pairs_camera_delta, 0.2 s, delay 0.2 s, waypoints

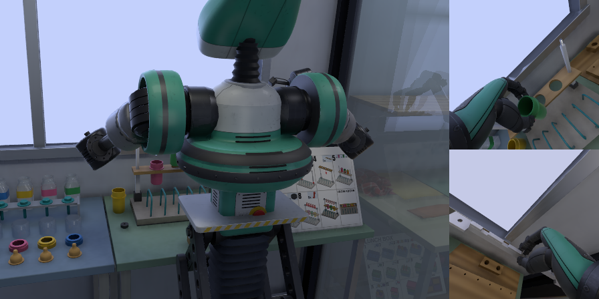R 214 -139 1732, -10 89 45, -28 -46 84, 3, tips 16 38 124, 24 55 125, 7 56 125, -10 43 56, -22 41 51. L -178 -21 1581, -5 95 31, 13 32 -94, 39, tips 16 -18 124, 24 -73 125, 7 -71 125, -10 -42 56, -22 -42 51. Base. Camera 724, 6 -95 -31

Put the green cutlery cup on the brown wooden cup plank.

R: position x=+1 y=-1 z=-1 rotation rx=+0.1 ry=-0.1 rz=+0.0 grip=-3 thumb thumb_x=+3 thumb_y=+20 thumb_z=-8 index index_x=-3 index_y=-10 index_z=-4 middle middle_x=-1 middle_y=-7 middle_z=-3 ring ring_x=+0 ring_y=+0 ring_z=+0 little little_x=+1 little_y=-1 little_z=+1 | L: position x=+3 y=-7 z=+40 rotation rx=+1.0 ry=-10.9 rz=-2.7 grip=-15 thumb thumb_x=+1 thumb_y=-21 thumb_z=-5 index index_x=-1 index_y=+11 index_z=-2 middle middle_x=+0 middle_y=+9 middle_z=-3 ring ring_x=+0 ring_y=+0 ring_z=+0 little little_x=+1 little_y=+1 little_z=+1 | base forward=+0 left=+0 turn_left=+0.0
